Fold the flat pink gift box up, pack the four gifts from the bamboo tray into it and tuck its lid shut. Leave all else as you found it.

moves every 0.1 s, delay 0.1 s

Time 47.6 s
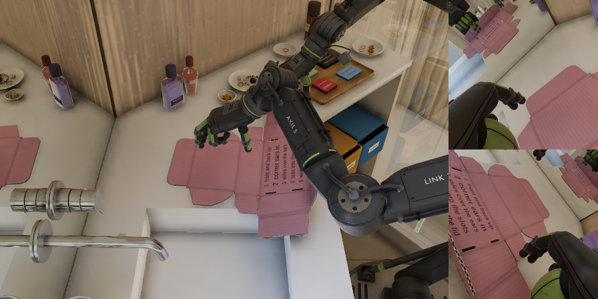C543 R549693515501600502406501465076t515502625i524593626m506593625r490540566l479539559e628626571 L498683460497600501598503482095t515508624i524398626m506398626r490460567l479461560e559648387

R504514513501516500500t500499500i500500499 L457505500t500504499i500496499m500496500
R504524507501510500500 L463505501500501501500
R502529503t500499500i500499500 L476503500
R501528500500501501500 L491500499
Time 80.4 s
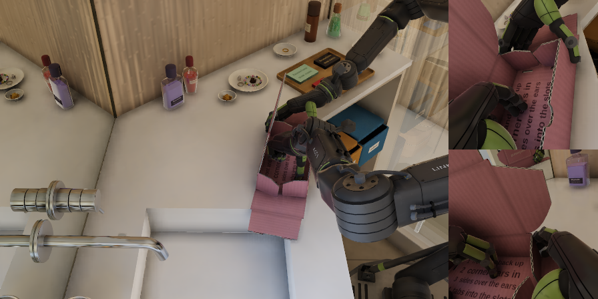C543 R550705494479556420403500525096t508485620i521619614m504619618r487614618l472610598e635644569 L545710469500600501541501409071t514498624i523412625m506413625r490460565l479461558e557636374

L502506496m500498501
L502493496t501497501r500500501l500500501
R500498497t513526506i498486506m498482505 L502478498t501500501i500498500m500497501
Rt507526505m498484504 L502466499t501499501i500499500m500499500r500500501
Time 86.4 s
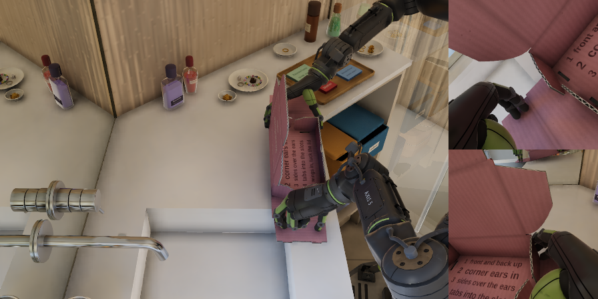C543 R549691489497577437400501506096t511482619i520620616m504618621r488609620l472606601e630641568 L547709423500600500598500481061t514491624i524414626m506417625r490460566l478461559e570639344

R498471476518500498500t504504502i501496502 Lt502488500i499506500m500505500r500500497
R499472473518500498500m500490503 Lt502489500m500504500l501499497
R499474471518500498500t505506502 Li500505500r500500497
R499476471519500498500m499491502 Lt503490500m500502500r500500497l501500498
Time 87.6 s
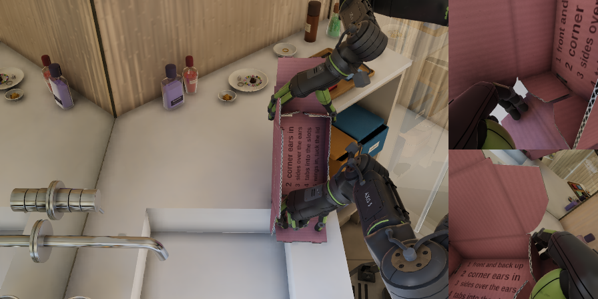C543 R548667464499600499400499506096t512481619i521619615m504618621r488609620l472603603e587629539 L547709423500600501598500481060t513491624i524414625m506419624r490459562l478460556e570639344

Rt503506502
R500505506495501499500t503507502i500496502l499501499 Lt502497500r500500501
R500511518488501500500 Lt502496500
R500517526484501500500t503506502r500498501 L504507497
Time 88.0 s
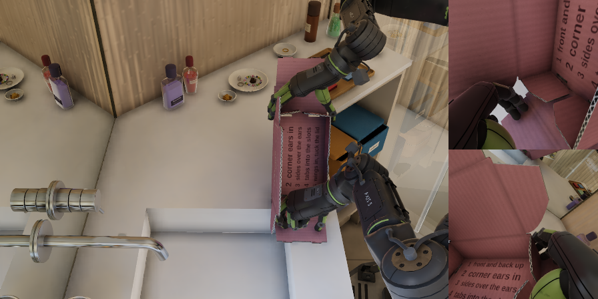C543 R548669468498600491400499506096t512481619i521620615m504618621r487609620l473602603e592631545 L547709423500600501598500480060t513491624i524414625m506419625r490459563l478460557e570639344

R500520528482500500500t503507502 L506495497t502498500m500497500r500500501l501500501
R500522527481500500500r500497502 L508483498500500501500t501502500i500501500m500497500r500500502l501501502
R501523526481501500500t500509503i500495503m500489503r500501500l499505497 L508471500501502502500t501502500i500501500m500499500
R503522525482501501500t497508503i501495503m501489503e546507526 L510469500500503503500t500506500i500495500m500495500r500500502e498484496
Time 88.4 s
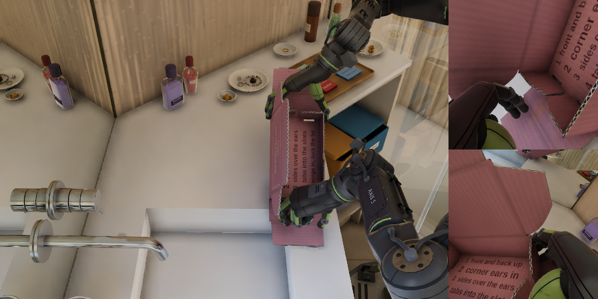C543 R548678478499593463400501506096t516483620i521619616m504617621r487607621l472601604e613639561 L549703422500600500598501480060t515490624i524416625m506416625r490459565l479461559e571637342

R504523524482500501500t497508502 L510472500500503504500t500501500i500499500m500499500l500500501e499487497
R503526522482500501500t497507502i501496502m501490503 L509476500500503504500t500507500i500493500m500493500e501492495
R501528519482500501500t498504500i501497501m500491502 L507478500500504504500t500502500i501500500m500499500e501491496
R501529516481500501500t498501500i500498501 L507479500501504503500t500507500i500493500m500493500
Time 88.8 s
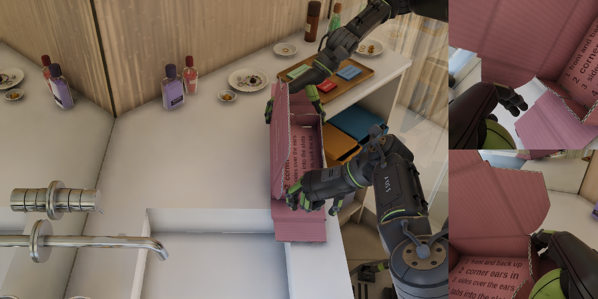C543 R549690487498580439400502505096t514482620i522618617m505617621r487609621l472604602e629641568 L553692423493600501596507475070t515496624i524411625m506411625r490459566l479461560e571632340

R501529514481500501500t499500500m500491502 L507479500501503503500
R501524510485500501500t499502500 L506485499500502503500
R500516507490501501500t498504501i500498501 L503493499
R500511504493501500500t498504501e502509498
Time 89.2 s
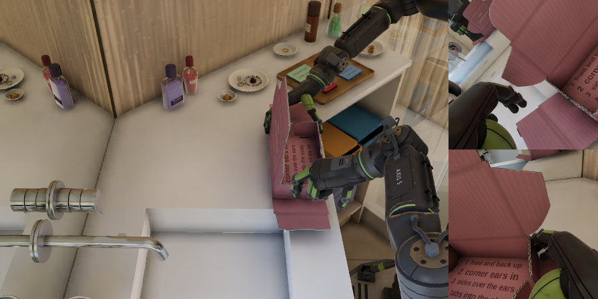C543 R549700491497564423400502505096t514481619i521618617m505616622r487609621l472604602e632641569 L555686423490599502595510472079t515500624i524406625m506406625r490459566l479461560e571630339

R501511503494500500500t498504502e508519496
R502511503493500500500t499505502e512524494
R501507503495500501500e509519494
Rt499503501i501500500m500494502l499500500
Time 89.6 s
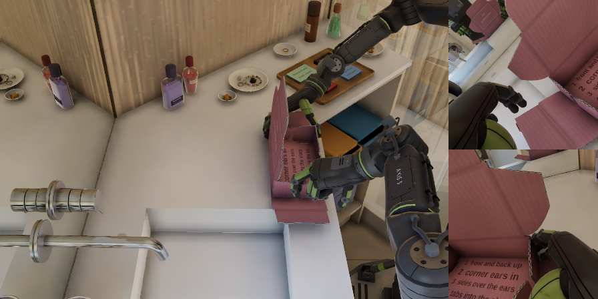C543 R549704493497556417400502506096t513480619i522617617m505616622r487609621l473605602e636650567 L555686423490599502595510472079t515500624i524406625m506406625r490459566l479461560e571630339

Rt499502500l499500500
Rt499501500i499500500
Rl499501499
Rt500501500i499499500 L501499500
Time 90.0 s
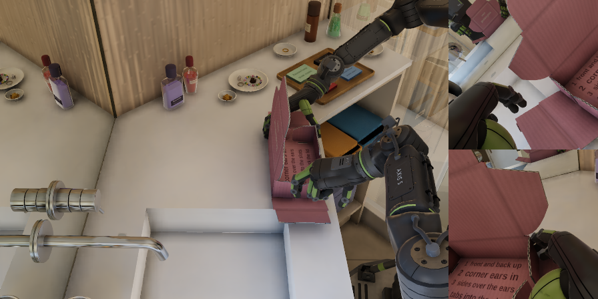C543 R549704493496556417400502506096t513479618i521618617m505616622r488609621l473604602e636650567 L555686423490599502595510472079t515500624i524406625m506406625r490459566l479461560e571630339

Rm499494501r500499500
Rt499502501i500498501 L501499501
Rt498504501i500498501r501498501l498501499
Rt499508503i500497502r500501500l498500500
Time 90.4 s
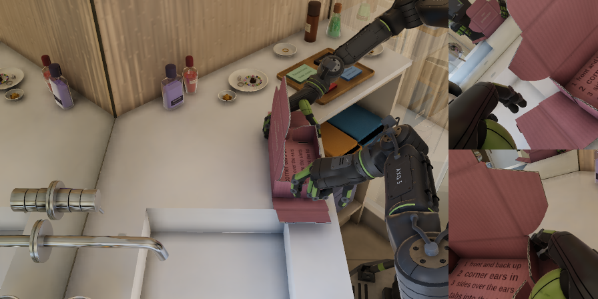C543 R548704493496556417400501506096t514479618i521616617m505615622r488608621l473603603e636650566 L555686423490599502595510472079t515500624i524406625m506406625r490459566l479461560e571630339

Rt498506502i500496502l498501500
hold
Rt499503501i501496502 L502498504501501501500t500499500i500501500m500501500
Rt500502500i501497501l498501499 L504494518501502503500
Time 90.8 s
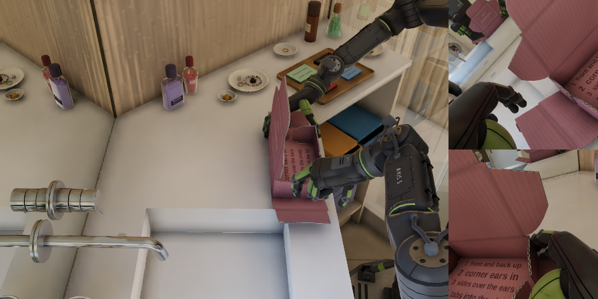C543 R549704493496556417400502506096t514480619i521616618m505616622r488609621l473604602e636650567 L555686424489599502595511471079t515500624i524406625m506406625r490459566l479461560e571630340

Rt500501500i500498501 L507489533502502505500t500496500
L509486544502502507500t501492501i500503500m500503500r500500499l500500499e472507552
Rt500503501i500497501l498500500 L508486549503502509500t500497500i500501500m500501500r500501500l501500500e473505559
Rt499505501i501495502 L504488550504502511500t500491500i500504500m500505500r500500499l500500499e479505559
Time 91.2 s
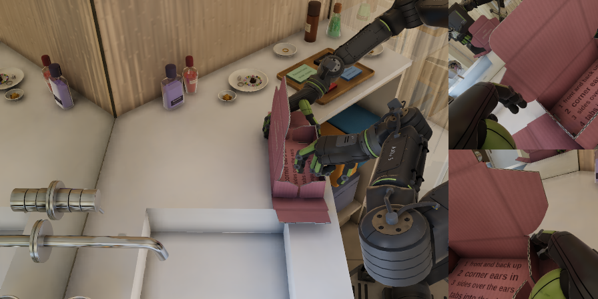C543 R549704493496556417400501506096t514479618i521616618m505616622r488609621l473604602e636650567 L557681441479598506592522469071t515494624i524408625m506408625r490459566l479461559e560633360

Rt499505502 L499490549504503513500t500501500i500501500m500501500r500500501l500500501
L494493549505503516500t500492500i500505500m500505500r500500499l500500499
Rt498506503i500494503l498499501 L489496546506502516500t500501500i500504500r500500501l501500500
Rt499506502 L483497538506501514500t500495500i500502500m500503500r500500499e498502532
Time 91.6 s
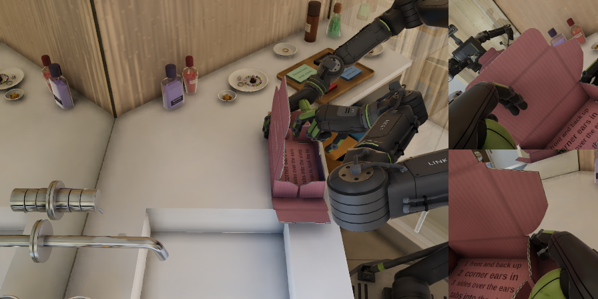C543 R549704493496556417400502506096t514480619i522616618m505616622r488609621l473604602e636650567 L554677464459590514584544468062t515489624i523413625m506413625r490460565l479461559e556637383

Rt499504501i500496502 L478497527504501511500t500502500i500501500r500500501
Rt500503501i500497501l498500500 L472496513502501506500t500498500i500501500m500501500
Rt500501500i500499501l498501500 L469497503t500493500i500504500m500503500r500500499l500500499
Ri500499501 L467499498t501487499i500507500m500506500r500500497l500500497e499493487
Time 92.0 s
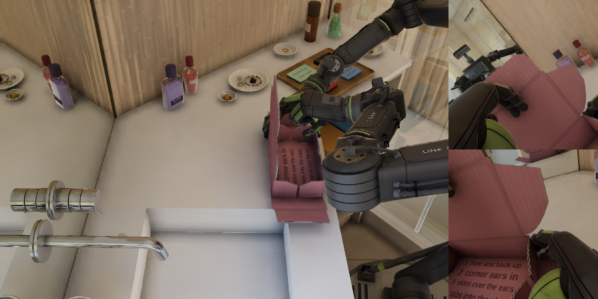C543 R548704493496556417400502506096t515480619i521617617m505616622r488609621l473604602e636650566 L542676472450585518579553468058t515488624i523414625m506416625r490460566l479461559e555635386

Rt499501500i500498501 L469503499501500500500t501485498i500508500m500507499e499494490
Rt499501500i500497501 L472506499t500505500i500502500m500501500r500500501l500500501e500498493
L482505499t499509501m500499501l500500502e500499495
Rt497503501i501494503r500499500 L502498499i500499500m500497502
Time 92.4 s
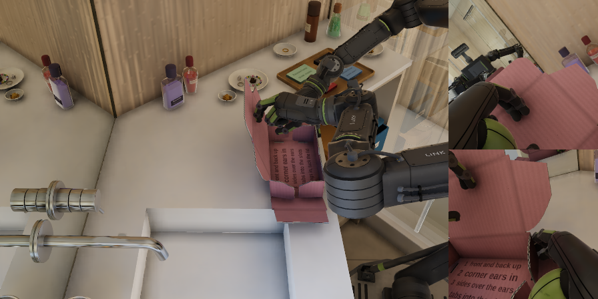C543 R548704493496556417400502506096t516477617i521621615m505617621r488609621l473605602e636650567 L530679472450585518579553468048t515484624i523420625m507422624r490460565l479461558e555633383

Rt496506502i501490505 L522491499t500502500i500501500r500500501l500500501
Rt494509503i501486506 L536490499
Ri501488505 L541493496500501500500t500498500i500502500m499500500e500503509
Rt496507502i501492503r500501500l498499501 L540496486501504501500t500499500m500501500e500501497
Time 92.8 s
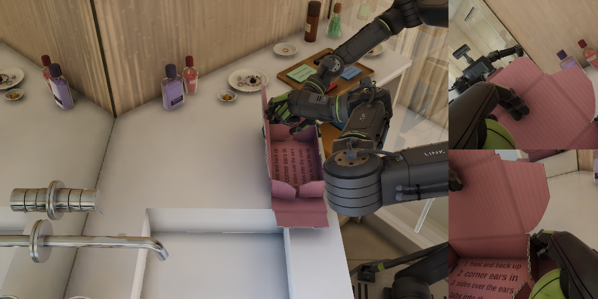C543 R549704493496556417400502506096t513479618i521616618m505615622r488608621l473605602e636650567 L543675472450585519579553468050t515485624i523421625m506420626r490460566l478461559e555634386

Rt499506502i501495502 L532498473502508503500t500499500e502500478
Rt499505501i500497501 L520499461503511505500e504495453
Rt500504501 L511500453503514506500t500499500i500501500m500501500e511489435
L507501449503515506500e521486425
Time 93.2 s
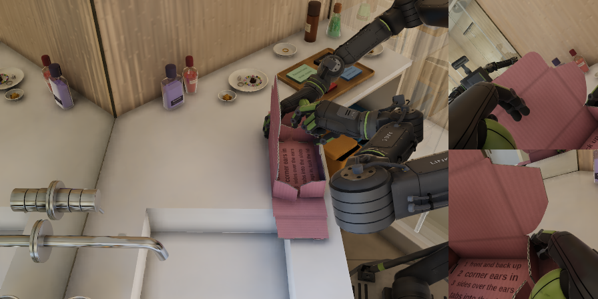C543 R549704493496556417400502506096t514480618i521616617m505615622r488609621l473605602e636650567 L553675457449580530569560459048t515485624i523422625m506421626r490460566l479461559e558632367

Rt499505502i500495502 L506502448504514506500t500498500m500502499e532485420
Rt498507503i501494503l498498501 L505505447505513506500t500499500i500501500e546488419
Rt498507502 L503507446505512506500t500499500e561491421
Rt498506502l499498501 L500510446505510506500t500494500i500503500m500503500r500500499l500500499e574500429
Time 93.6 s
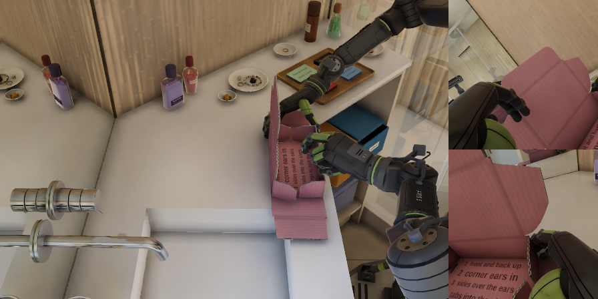C543 R549704493496556417400501506096t514480619i522616618m505615622r488609621l473605602e636650567 L555677435449573546554568451046t515483624i523423625m506423625r490460566l479461559e577627332

Rt499505502i500496502l499499501 L497512447505508506500t500499500i500501500m500500501r500500501l501500500e575504446
Rt499503501 L496515448505507506500i500501500m500501500r500500501e564500463
Rt500503501i500497501l499500500 L496515451505506505500t500501500r500500501l500500501
Rt500502500i500498500 L496512460504505504500i500501500
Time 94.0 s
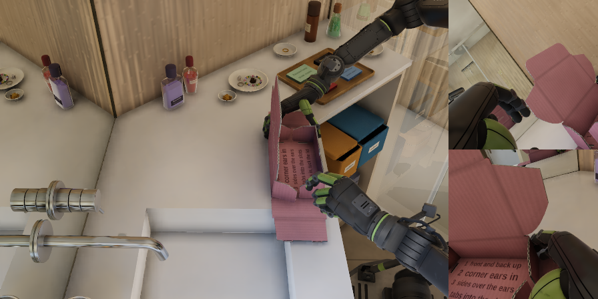C543 R549704493496556418400502506096t514480619i521616618m505616622r488609621l473605602e636650567 L553683412449565556544576452043t515482624i523424626m506425625r490460566l479461559e605627314

Rt500501500i500499500 L497508470503504503500
Rt500501500 L500504485502503502500
Rt499504502i500497502 L501501496
Rt499508503i500494503l498501499 L501499501
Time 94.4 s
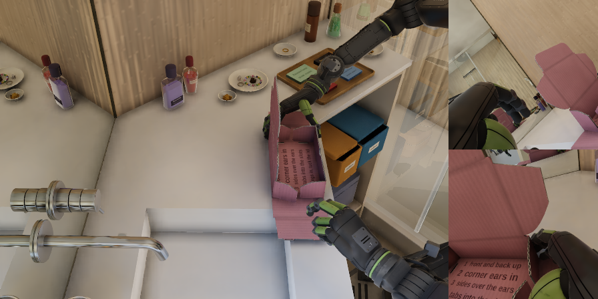C543 R549704493496556418400502506096t514479618i521616617m505615622r488609621l474603603e636650567 L552686404449562560539579452042t515482624i523425626m506425625r490460566l478461560e609625312

Ri500493503
Rt499506502i500494503l498500500
Rt499503501i500497502l498502499
Ri500498501
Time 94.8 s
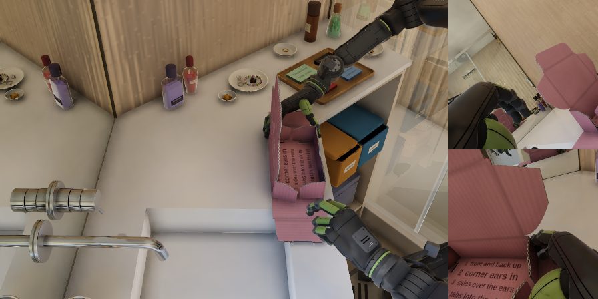C543 R549704493496556418400502506096t514480619i521616618m505615622r488609621l473603603e636650567 L552686404449562560539579452042t515482624i523425626m506425625r490460566l478461560e609626312

Rt500501500i500499500 L502497512498499498500
Ri500499500 L504494528495499496500
Rt501500500 L506492540494500495500
Rt500502501 L508491546493500494500
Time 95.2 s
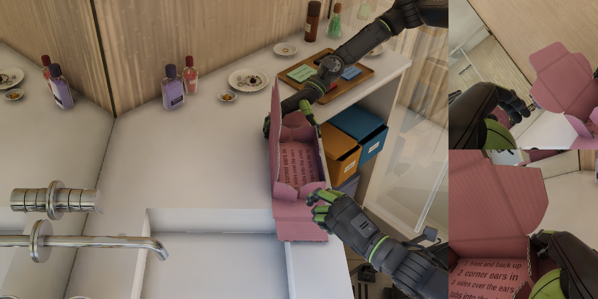C543 R549704493496556418400502506096t514479618i521617617m505615622r488609621l473604602e636650567 L554684415452568556543574448042t515482624i523425626m506425625r490460566l478461560e604627314

Rt499503501i500497502 L509490549492499493500e458507522
L509490551492499493500e447504531
Rt500503501 L507491551491498493500e440502544
Ri500498501 L505492551492496493500e438500555
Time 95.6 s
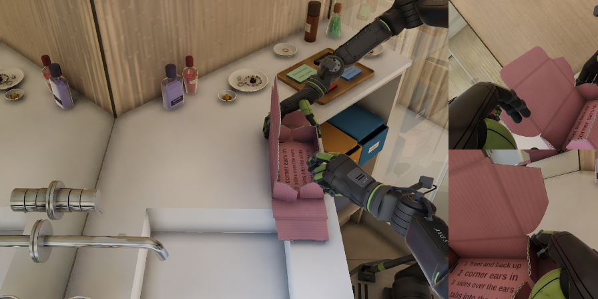C543 R549704493496556418400502506096t514479618i521617618m505615622r488609621l473604602e636650567 L557680436459578547551563441042t515481624i523425626m506425625r490460566l478461560e581630328

Rt500501500i500499500 L500492549494491494500
L494492546496486496500
Rl498502499 L490493541497483497500e464511572
Rt500502501i500498501l498501499 L488494536499482498500e475510568
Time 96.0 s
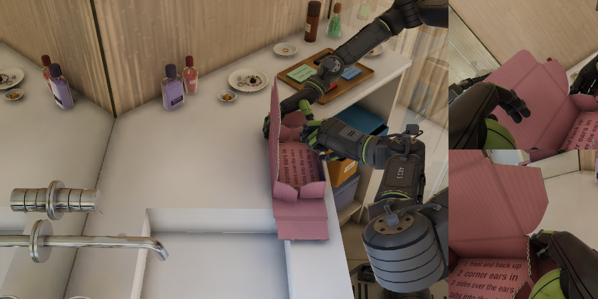C543 R549704493496556417400502506096t514479618i521617617m505615622r488609621l473604602e636650567 L554677456457584533565554447042t515481624i523425626m506425625r490460566l478461560e561633358

Rt499505502i500495502 L487494534500482499500e484511563
Rt499506502l498500500 L486493533500482499500e490509560
Rt499505502 L482494526499485499500
Rt499504501 L475496516499490500500
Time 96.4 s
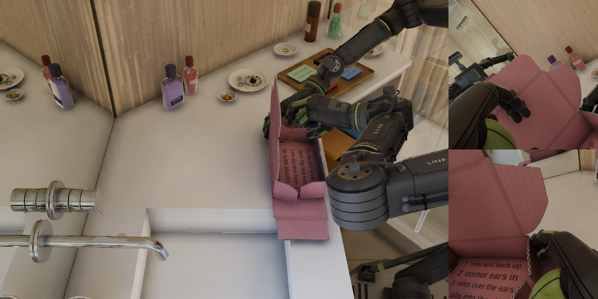C543 R549704493496556417400501505096t514480618i521616618m505615622r488609621l473605602e636650567 L547675470452585521577553465042t515481624i523425626m506425625r490460566l478461560e556636383

Ri500497502 L470499507500495500500
Rt499503501 L469502501e500497494
Ri500497502 L470505499m500500501e500497492
Ri500495502 L473509499501500501500e500499494
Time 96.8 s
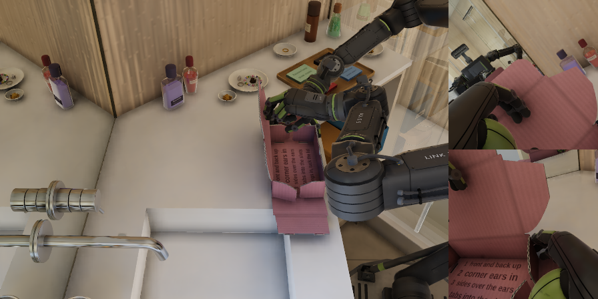C543 R548704493496556417400502506096t515479618i521619617m505616621r488609621l473604602e636650567 L533676473451585518579552468041t515481624i523425626m507426625r490460566l478461560e555635383

R502500499t498503501i501495502l498501500 L475512499
Rt499502500i501495502 L477512499
L490505498
Rr500499500l498501499 L510495498m499498501
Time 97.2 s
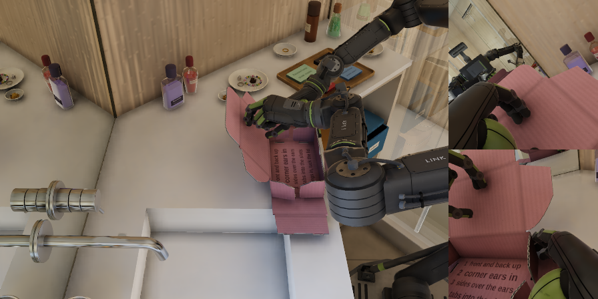C543 R548704493497556417400502506096t516478618i521621615m505617621r488609621l474605602e635650567 L525681473450585518579553468041t515481624i523425626m507427625r490460566l478461560e556636381

Rt496505502i501490505 L526487498e499496504
Rt494508503i501487506l497500500 L535485499m499498500e499497507
Rt495509503i501488505r499500500 L539488499m500498500e499499510
Ri501491503l498498502 L542492499
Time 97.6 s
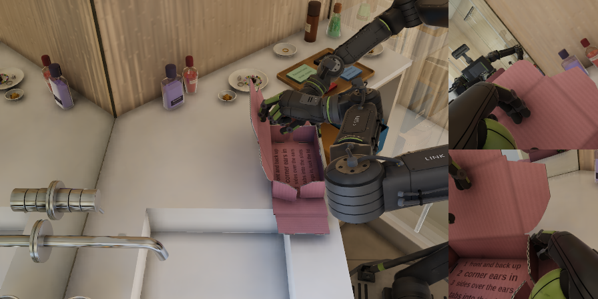C543 R549704493496556417400502506096t513479618i522615618m505615622r488608621l473605601e636650567 L538675472450585519579553469042t515481624i523425626m506425626r490460566l478461560e555635384

Rt499506502i500495502 L538496489500503501500
Rt500504502i500498501l499498501 L531498474501507503500t500501500i500499500
Rt500503501i500498501 L521500461503511505500e504495454
Rt500503501i500498501l499500500 L513501454504513505500e510489437
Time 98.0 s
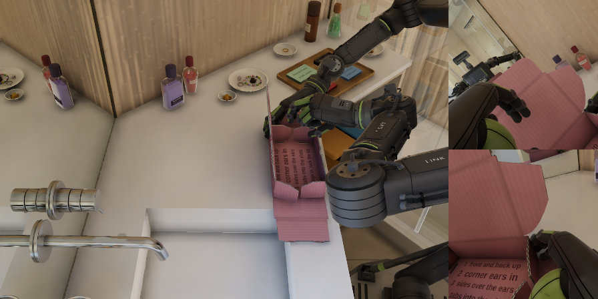C543 R549704493496556417400502506096t514479618i522615618m505615622r487608620l473603603e636650567 L552674463449582526573557462043t515482624i523424626m506424626r490460566l478461560e557636375

Rt500502500i500499500r500499500l498502499 L508501451503514505500t500501500i500499500e519486426
Rr500501500 L507502450503514506500e531487421
Rt500501500r500499500 L506504449504513506500e544487420
Rt500504501i500497501 L504506448505512506500
